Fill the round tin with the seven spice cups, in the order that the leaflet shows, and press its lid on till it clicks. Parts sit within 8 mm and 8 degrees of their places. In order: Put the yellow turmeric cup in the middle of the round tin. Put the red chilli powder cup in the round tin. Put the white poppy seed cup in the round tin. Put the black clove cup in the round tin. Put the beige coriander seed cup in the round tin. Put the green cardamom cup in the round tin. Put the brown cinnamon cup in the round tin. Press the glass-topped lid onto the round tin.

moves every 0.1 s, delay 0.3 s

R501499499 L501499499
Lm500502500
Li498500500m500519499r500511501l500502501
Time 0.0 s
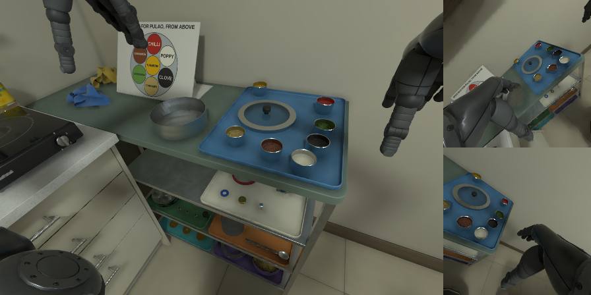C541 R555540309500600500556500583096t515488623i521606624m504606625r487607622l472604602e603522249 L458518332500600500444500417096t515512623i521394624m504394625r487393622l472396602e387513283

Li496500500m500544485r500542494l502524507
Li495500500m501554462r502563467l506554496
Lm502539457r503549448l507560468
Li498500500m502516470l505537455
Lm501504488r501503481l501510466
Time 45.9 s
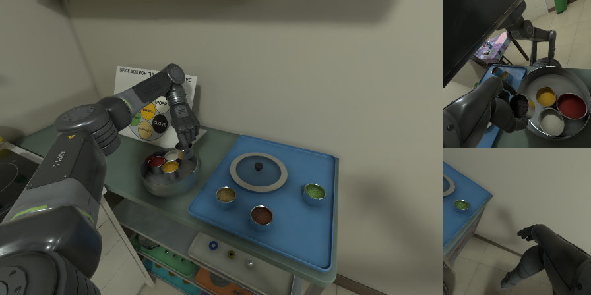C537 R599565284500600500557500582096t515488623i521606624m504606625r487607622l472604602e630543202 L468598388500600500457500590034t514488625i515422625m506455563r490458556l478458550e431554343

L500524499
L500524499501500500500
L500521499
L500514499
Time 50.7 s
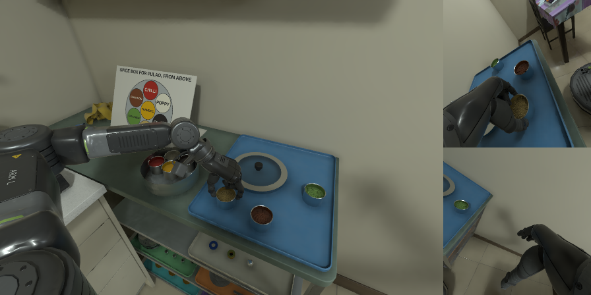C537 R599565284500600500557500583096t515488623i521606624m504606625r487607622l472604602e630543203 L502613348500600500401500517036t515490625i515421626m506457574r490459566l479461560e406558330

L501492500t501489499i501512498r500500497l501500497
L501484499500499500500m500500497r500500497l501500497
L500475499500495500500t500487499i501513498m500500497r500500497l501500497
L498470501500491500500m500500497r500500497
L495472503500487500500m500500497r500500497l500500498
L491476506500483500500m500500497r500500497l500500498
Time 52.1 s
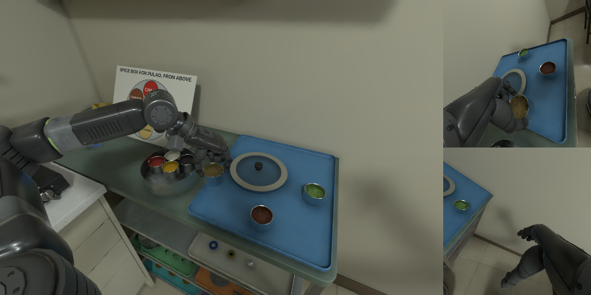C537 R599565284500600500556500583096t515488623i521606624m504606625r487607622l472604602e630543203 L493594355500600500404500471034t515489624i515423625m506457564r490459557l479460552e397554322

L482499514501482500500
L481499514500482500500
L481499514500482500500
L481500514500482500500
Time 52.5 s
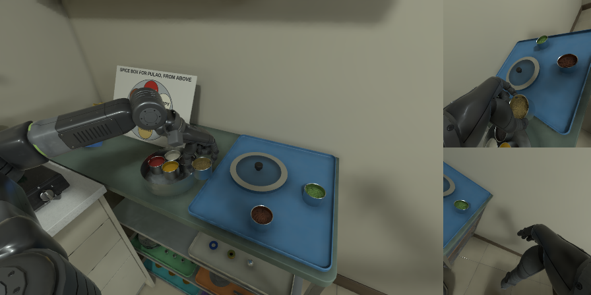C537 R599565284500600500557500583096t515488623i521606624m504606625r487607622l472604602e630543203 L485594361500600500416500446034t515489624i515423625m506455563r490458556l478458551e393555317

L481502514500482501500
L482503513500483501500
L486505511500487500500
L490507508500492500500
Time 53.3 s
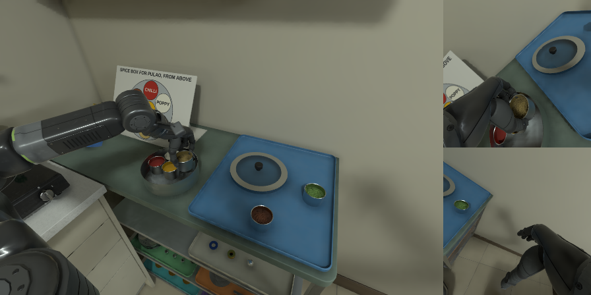C537 R599565284500600500557500583096t515488623i521606624m504606625r487607622l472604602e630543203 L470596373500600500449500414035t515489624i515423625m506455562r490457556l478458551e390555312

hold
L501499500
L502499500
hold
L502499499
hold
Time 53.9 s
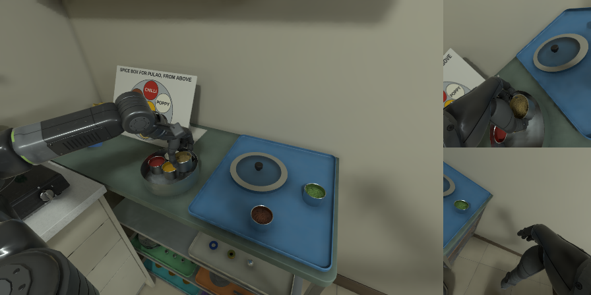C537 R599565284500600500557500583096t515488623i521606624m504606625r487607622l472604602e630543203 L470597373500600500449500414035t515489624i515423625m506455562r490457556l478458551e389555312

hold
L501504500
L501510500
L501518500
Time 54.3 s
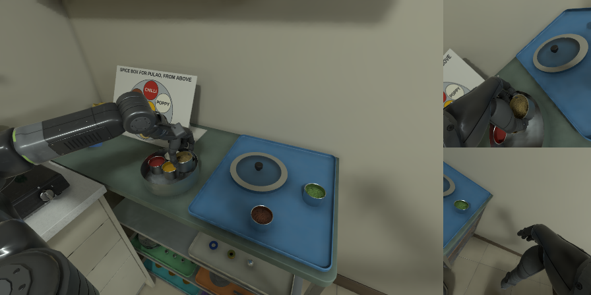C537 R599565284500600500557500583096t515488623i521606624m504606625r487607622l472604602e630543203 L470597373500600500449500414035t515489624i515423625m506455562r490457556l478458551e390555312

L501524500
L501525500
L501522500501500500500
L501516499
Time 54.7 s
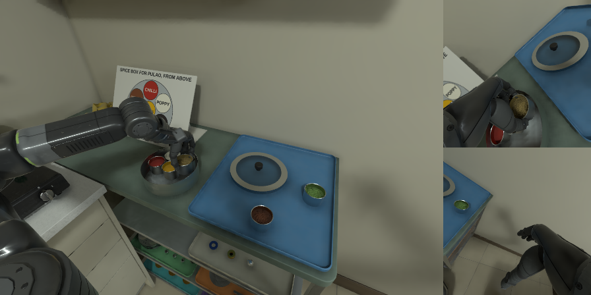C537 R599565284500600500557500583096t515488623i521606624m504606625r487607622l472604602e630543203 L470602373500600500449500414035t515489624i515423625m506455562r490457556l478458551e390555313

L501510499
L500504499
hold
hold
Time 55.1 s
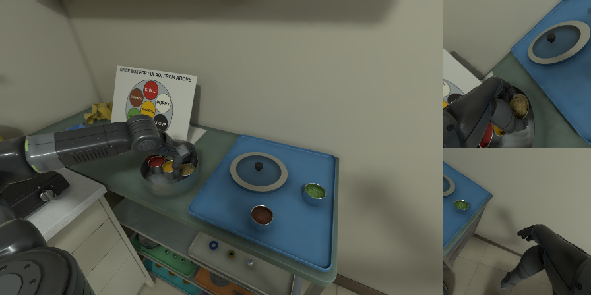C537 R599565284500600500557500583096t515488623i521606624m504606625r487607622l472604602e630543203 L470611373500600500449500414035t515489624i515423625m506455562r490457556l478458551e390555313

Lt500490499i501509499
L501498500t500497500i500503500
Lt500501500i500499500
L501497500t500502500i500499500
L500490499t500502500i500498500
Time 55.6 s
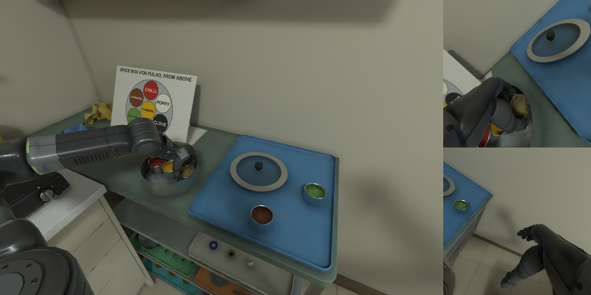C537 R599565284500600500557500583096t515488623i521606624m504606625r487607622l472604602e630543203 L470613373500600500449500414035t515489624i515423625m506455562r490457556l478458551e390555313

L502482499t500502500i500498500
L511473497500502500500t500505500i500493500m500501502r500501502l500501501
L523469494500504500500t500509500i500487500m500501506r501503503l501503503
L538476491500506500500t500507500i500490500r500502506l501502505
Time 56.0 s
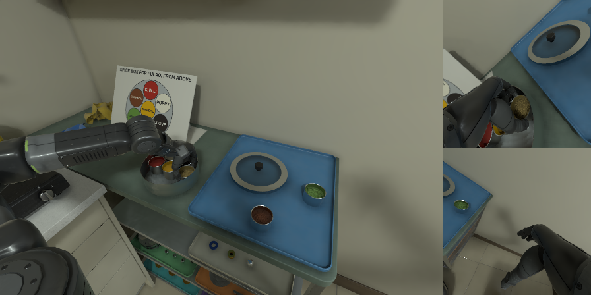C537 R599565284500600500557500583096t515488623i521606624m504606625r487607622l472604602e630543203 L470610373500600500449500414039t515491624i514420625m506455562r490457556l478458551e390555313

L548488489500507501500t501503500m500500506l501501503e525498531
L554495488500508500500m500500506r500500503l500499504e532495534
L555498487500508500500t500499500r500500502l500500503e534496532
L554500487500508500500m500500503r500500502
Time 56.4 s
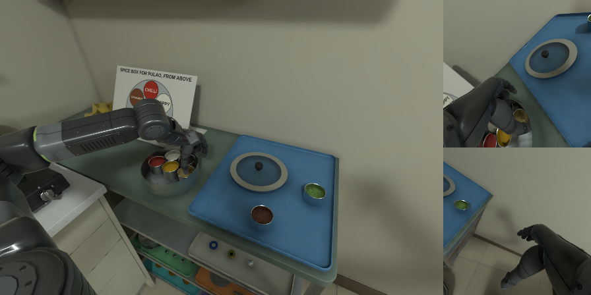C537 R599565284500600500557500582096t515488623i521606624m504606625r487607622l472604602e630543203 L482600371500600500444500417052t514499624i514409626m506456568r490460561l478460555e394555318

L554499487500508500500r500500502
L553499487500508500500r500500502l500500501
L554499486500508500500r500500502
L553499487500507499500e545496520
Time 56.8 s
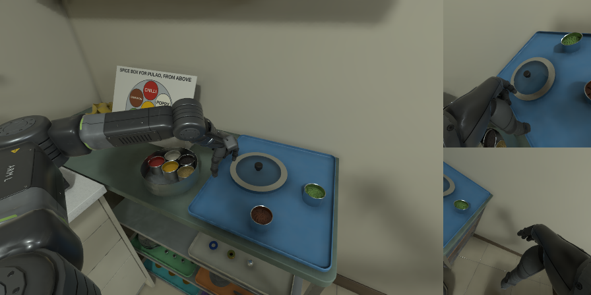C537 R599565284500600500557500582096t515488623i521606624m504606625r487607622l472604602e630543203 L505600365500600500434500425051t515499624i514409625m506456573r490460564l478460558e408554332

L553499487500507499500l501500501e547497517
L553499487500508500500e548498514
L554499486500508500500l501501501
L553499486500508499500
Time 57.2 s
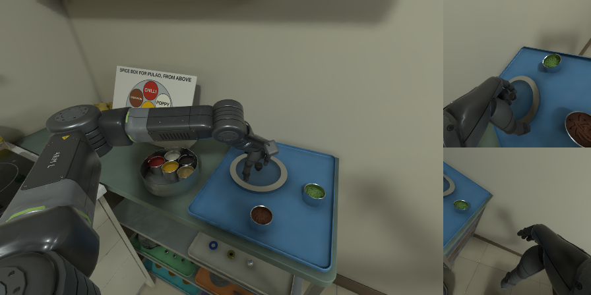C537 R599565284500600500557500582096t515488623i521606624m504606625r487607622l472604602e630543203 L528600360500600500426500433051t515499624i514409625m506456574r490460566l478460559e428554342

L551501487501508499500
L548505488501507499500
L542510489500506499500e541504499
L528514492500505500500
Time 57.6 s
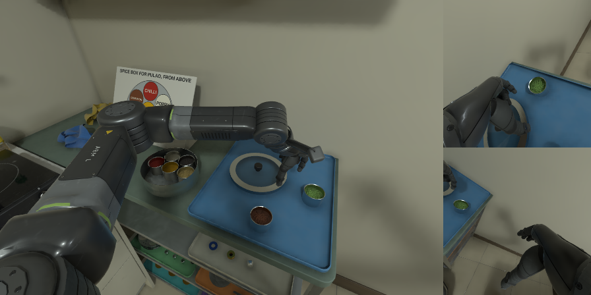C537 R599566284500600500557500582096t515488623i521606624m504606625r487607622l472604602e629543203 L551600354500600499419499442051t515499624i514409625m506456574r490460566l479461560e449554347

L513514496
L503508499
hold
hold
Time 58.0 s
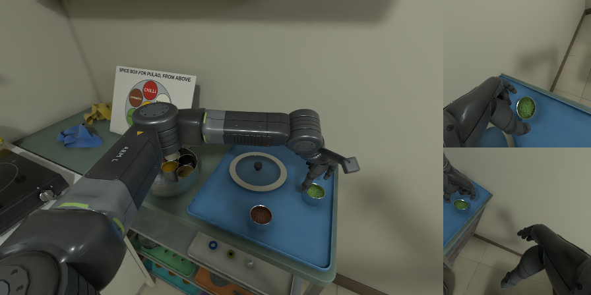C537 R599565284500600500557500582096t515488623i521606624m504606625r487607622l472604602e629543203 L566605350499600500414499449051t515499624i514409625m506456574r490460566l479461560e465555347

hold
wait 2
L498499500
L497499500
hold
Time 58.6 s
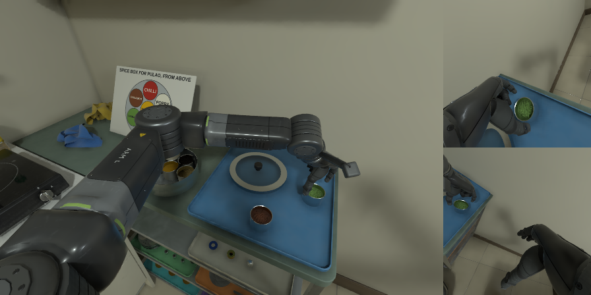C537 R599565284500600500557500583096t515488623i521606624m504606625r487607622l472604602e629543203 L567606350499600500414499449051t515499624i514409625m506456574r490460566l479461560e467556347

hold
L499499499
hold
L499502499t500495500i500504500
L499508499
L499511499500500499500i500504500
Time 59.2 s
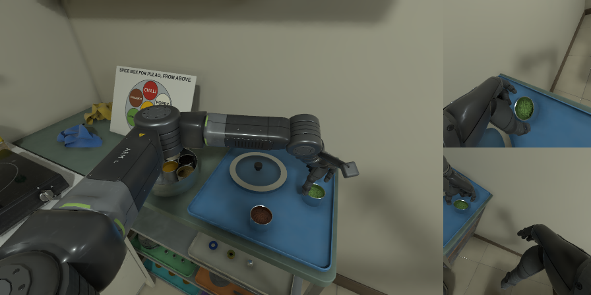C537 R599565284500600500557500583096t515488623i521606624m504606625r487607622l472604602e629543203 L566606350499600500414499449051t515499624i514409625m506456574r490460566l479461560e466557347

L499512500t500496500i500504500
L499509500t500496500i500504500
L499505500t500496500i500504500
L499502499t500496500i500505500
